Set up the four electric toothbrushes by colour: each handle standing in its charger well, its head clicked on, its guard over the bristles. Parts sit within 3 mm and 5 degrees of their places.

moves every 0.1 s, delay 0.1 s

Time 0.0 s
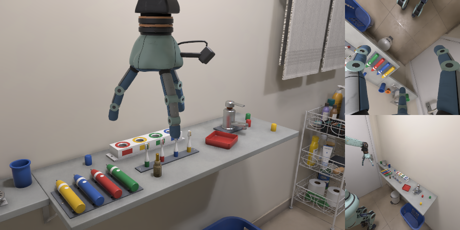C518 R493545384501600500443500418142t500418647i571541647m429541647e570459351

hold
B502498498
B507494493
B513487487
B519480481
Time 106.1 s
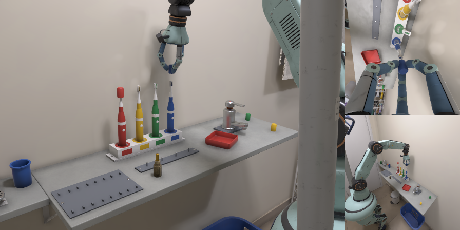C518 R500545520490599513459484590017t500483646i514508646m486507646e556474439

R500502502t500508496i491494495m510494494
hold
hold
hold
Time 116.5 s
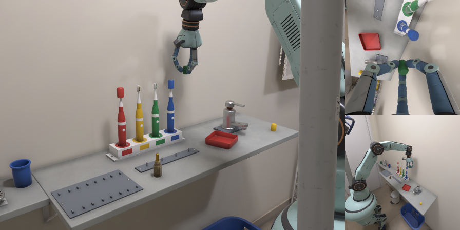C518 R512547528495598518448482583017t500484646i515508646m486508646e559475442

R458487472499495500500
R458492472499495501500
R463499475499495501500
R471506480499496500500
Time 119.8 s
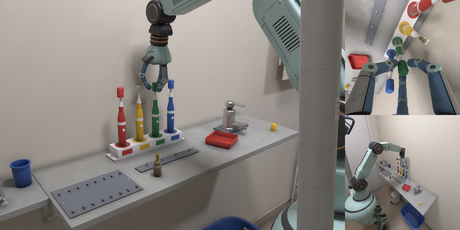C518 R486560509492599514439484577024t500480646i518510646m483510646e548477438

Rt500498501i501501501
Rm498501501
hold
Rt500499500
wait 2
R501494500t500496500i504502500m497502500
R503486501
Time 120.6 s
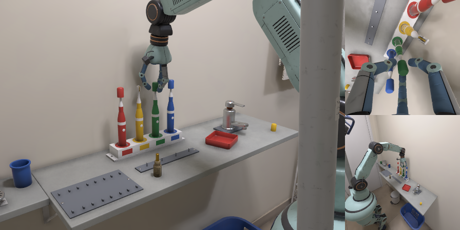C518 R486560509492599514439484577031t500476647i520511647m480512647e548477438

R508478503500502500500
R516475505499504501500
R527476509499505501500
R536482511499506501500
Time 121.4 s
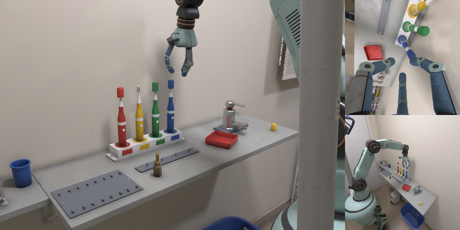C518 R510547518491599514451484586038t500473647i524513647m477514647e559471435

R548511514499507500500
R547512515500508501500
R547514515500508501500
R547515515499507501500
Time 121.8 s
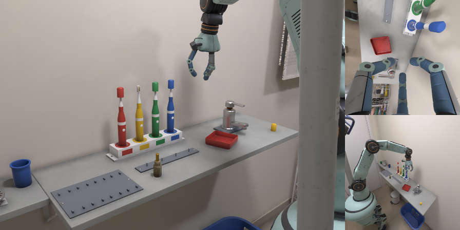C518 R531552525491599513462484591038t500473647i524513647m477514647e566469437

R546516514499507501500
R546517515499508500500
R546518514499508500500
R545519514499507501500
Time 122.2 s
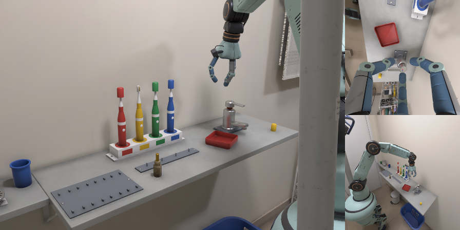C518 R549558531491599513471485595038t500473647i524513647m477514647e572470441

R545519514500507501500
R545520514500508500500
R544521514499508500500
R543522514499507501500
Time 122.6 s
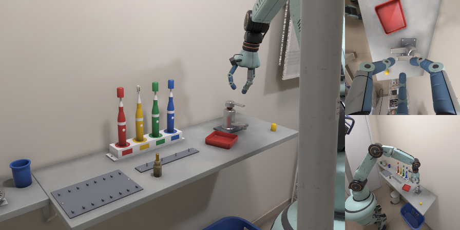C518 R571568538491599512484486598038t500473647i524513647m477514647e578474448

R544523514500507501500
R543524513500508501500
R543526513499508501500
R541527513499507501500
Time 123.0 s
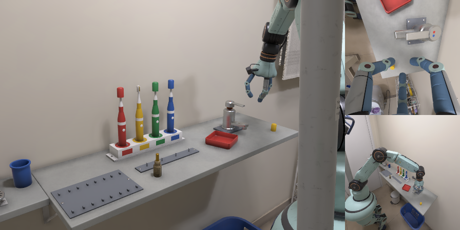C518 R590578545490599512495488599038t500473647i524513647m477514647e586480456

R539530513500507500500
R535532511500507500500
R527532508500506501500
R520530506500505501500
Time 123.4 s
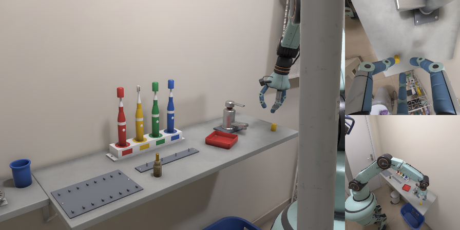C518 R605590550490599512505489599038t500473647i524513647m477514647e594490466

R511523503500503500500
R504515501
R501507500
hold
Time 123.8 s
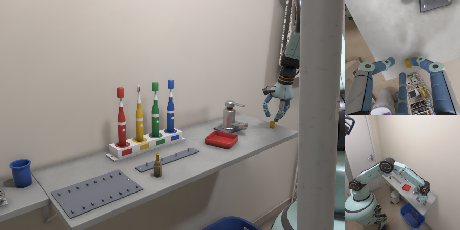C518 R611601552490599512510489599038t500473647i524513647m477514647e598496470

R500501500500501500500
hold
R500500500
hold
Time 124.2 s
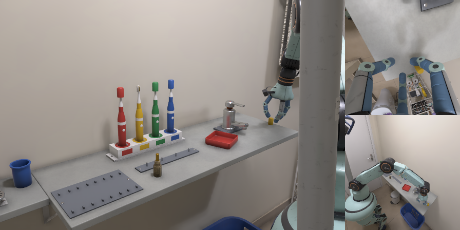C518 R611601552490599512510489599038t500473647i524513647m477514647e598497470

hold
R500496503
R501492506
R502489513
R503488520
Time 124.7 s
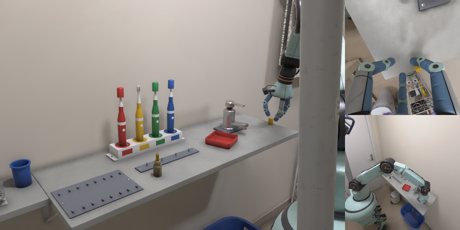C518 R611599553490599512510489599038t500473647i524513647m477514647e598497470

R504492526
R504498527
R504506523
R503511518
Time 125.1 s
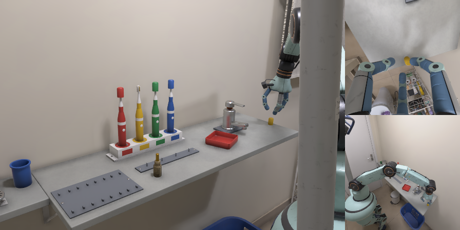C518 R612596563490599511510490599038t500473647i524513647m477514647e600506476

R502512511
R500509505
R500505502
hold
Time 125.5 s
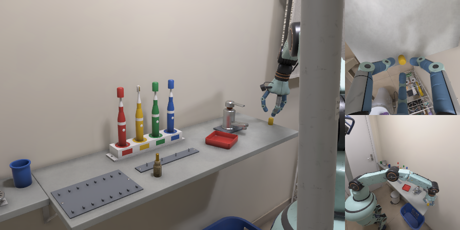C518 R613601569490599511510490599038t500473647i524513647m477514647e601515479

hold
hold
hold
R500505501
R501511503t500506500i495497500m505497500
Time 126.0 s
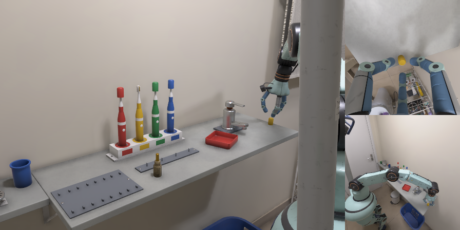C518 R613601569490599512510489599038t500473647i524513647m477514647e601515479

R501518504t500511500i491495500
R501522503t500505500i495497500m505497500
R500519502t500505500i495497500m505497500
R500513501t500502499i497498499m503498499
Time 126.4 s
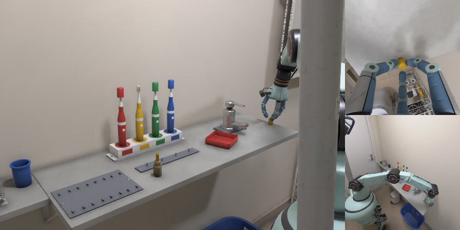C518 R613608570490599512510489599025t500481647i517510647m481511647e602520481

R500506500t500506498i493496497m507496497
Rt500502500i497499499m503498499
Rt500504498i494497497m506496497
Rt500507497i490494495m510494495
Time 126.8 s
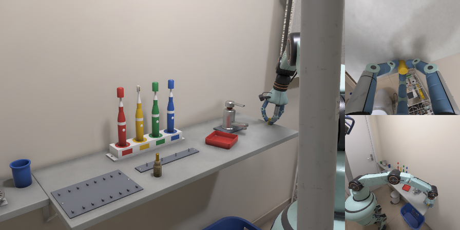C518 R613612570490599512510489599018t500483646i515508646m485509646e602522482

Rt500508497i489494495m511493495
Rt500507497i490494495m510494495
hold
hold
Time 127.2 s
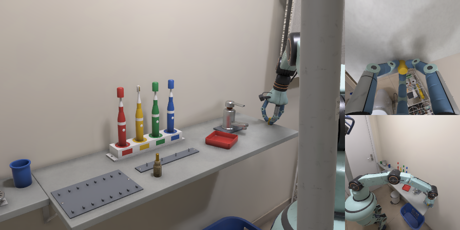C518 R613611570490599512510489599017t500484646i514508646m485509646e602522482

R500494500
R498486499
R493475497
R487467495
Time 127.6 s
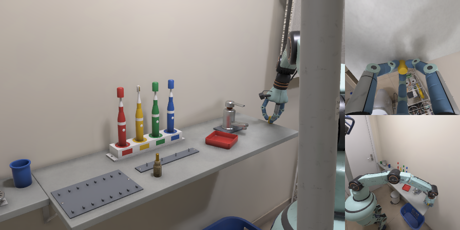C518 R613609570490599512510489599017t500484646i514508646m485509646e601520481

R478464490500501500500
R471464486
R465466484500502500500
R462470482499502500500
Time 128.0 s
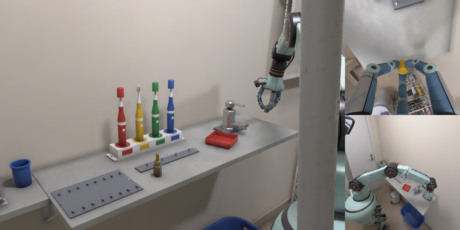C518 R604594566490599512511489599017t500484646i514508646m485509646e596506476

R460472481499501500500
R459474481499501500500
R459475480499501500500
R458476479499502500500
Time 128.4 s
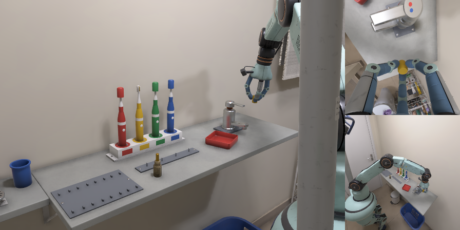C518 R587581557491599512514489598017t500484646i514508646m485509646e586491467

R457477479
R457477480
R458478480499501501500
R458479480499502501500
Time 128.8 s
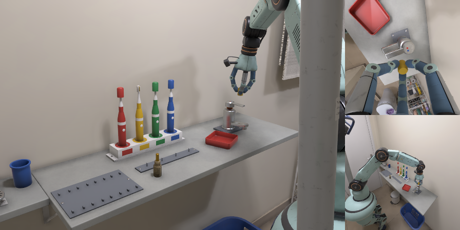C518 R569570548492599512516489598017t500484646i514508646m485509646e578481457

R457480479500502500500
R457481479
R457481479499501500500
R457481480499502500500
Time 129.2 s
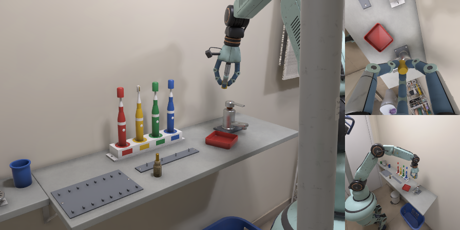C518 R552563539492599513518489598017t500484646i514508646m485509646e571475448

R456481480
R456483479499501501500
R456483479499501501500
R456484479500501500500
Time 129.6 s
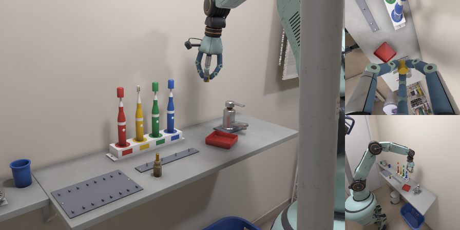C518 R533554530492599512520489597017t500484646i514508646m485509646e566472441

R455484479500502500500
R455485479
R455485479499501501500
R455487478499501501500
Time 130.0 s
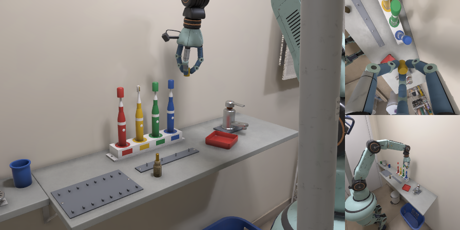C518 R512546518493599512523489597017t500484646i514508646m485509646e560471436

R455489478500502500500
R454490478
R454494479499501501500
R456499480499501501500t500508496m509494495
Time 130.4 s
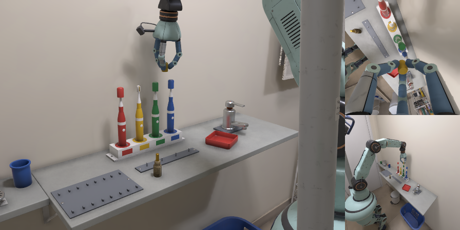C518 R492541508493599513525489596017t500484646i514508646m485509646e553473434

R463505482500501500500
R470510485500501500500
R481511491
R491509496
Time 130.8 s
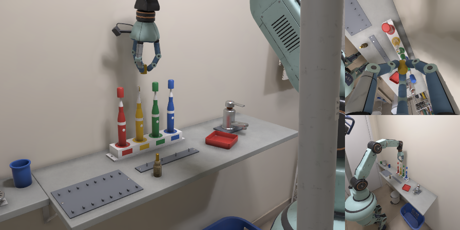C518 R475543500494599512526490596017t500484646i514508646m485509646e544477434

R497506498
hold
hold
R500500500
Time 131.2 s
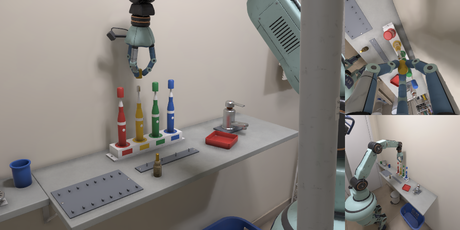C518 R473545498493599512527490596017t500484646i514508646m485509646e543478434

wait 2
R499503500
R499507500499501500500
R499511500
R500514501499500500500
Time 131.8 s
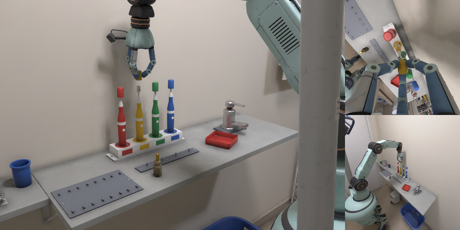C518 R472547498494599511527491596017t500484646i514508646m485509646e543478434

R500515500
R500516500499500500500i491495495
R499516500
R500516500
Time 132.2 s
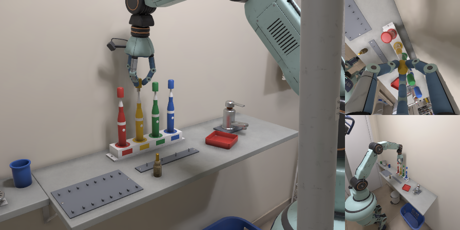C518 R472554498494599510527492596017t500484646i514508646m485509646e542479435

R500513500
R500509500
hold
hold
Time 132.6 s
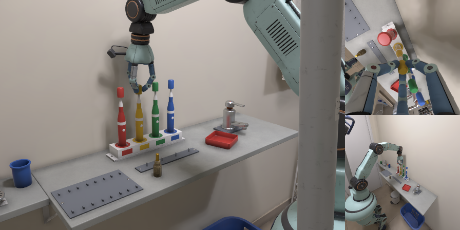C518 R472559498493599510527492596016t500484646i514508646m485509646e541480436

Rt500506497i493496497m507495497
Rt500502499i498499499m502498499
Rt500499500i501501500m499501500
Rt500497500i503502500m497502500
Rt500496500i503502500m496502500
hold
Rt500497500i502501500
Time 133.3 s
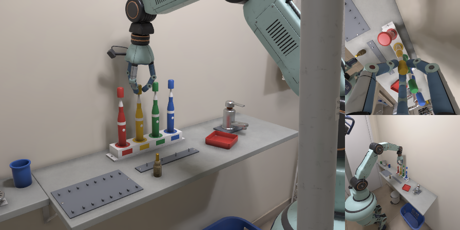C518 R472559498494599510527492596023t500481646i517510646m483510646e541480436

Ri502501500
Rt500498501i502501501
hold
Rm499500500
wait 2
R501495499t500488500i510506500m490506501
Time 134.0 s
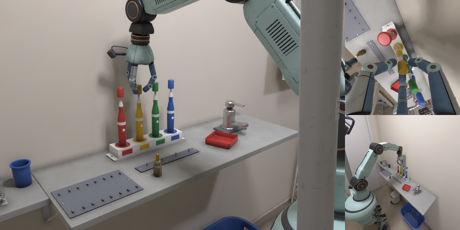C518 R472559498494599510527492596030t500477647i520511647m480511646e541480436

R503489497t500481500i516510500m484510501
R507482491
R512479483
R519478474
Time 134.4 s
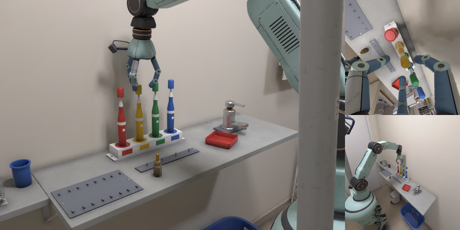C518 R474555496494599510527492596061t500461647i533519647m467519647e543477434

R525482468
R528487464
R528492463
R526496466
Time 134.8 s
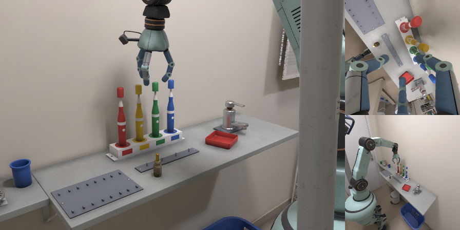C518 R486546481493599510527492596067t500458647i536521647m464521647e555467423

R523498470
R517500478
R511500486
R505500494
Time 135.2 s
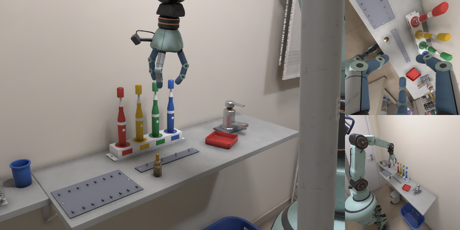C518 R495546470493599510527492596067t500458647i536521647m464521647e566461413

hold
hold
hold
R500500500
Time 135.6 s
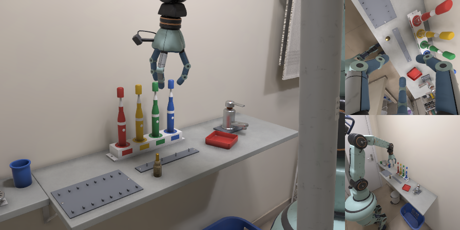C518 R496546469493599510527492596067t500458647i536521647m464521647e568460412

hold
hold
hold
hold
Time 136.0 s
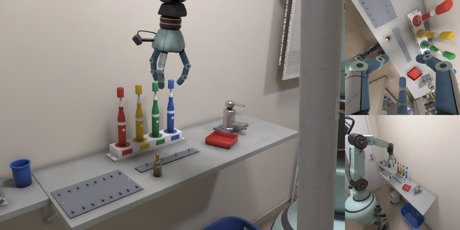C518 R496546469494599510527492596067t500458647i536521647m464521647e568460412

hold
hold
hold
hold
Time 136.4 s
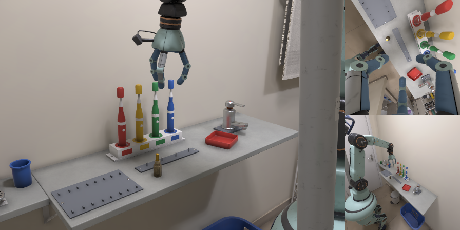C518 R496546469494599510527492596067t500458647i536521647m464521647e568460412

done
